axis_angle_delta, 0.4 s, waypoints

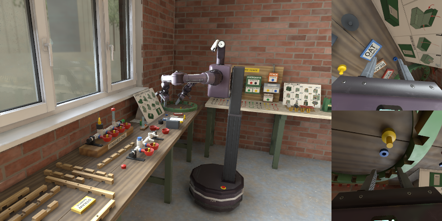R 533 -379 77, 55 15 -82, -27 96 0, 50. L 547 52 165, 20 -37 -91, 70 -59 40, 50. Base. Camera -116 2078 692, 29 -92 -27, -95 -31 2

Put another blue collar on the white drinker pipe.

right position: 0.7 -0.3 -5.9
left position: 0.1 0.0 0.0
base: 0.0 0.0 0.0
